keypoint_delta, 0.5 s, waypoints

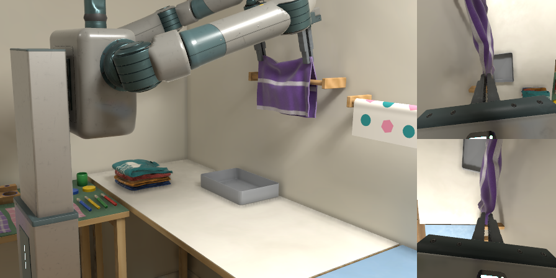R 345 52 1636, 21 97 15, 80 -26 54, 9. L 208 52 1840, 22 97 14, -81 26 -53, 5. Base. Camera 631, 0 20 98, 100 -1 0

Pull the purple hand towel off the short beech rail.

R429388449525492516517490510 L426388454526493517516491510 B500500500
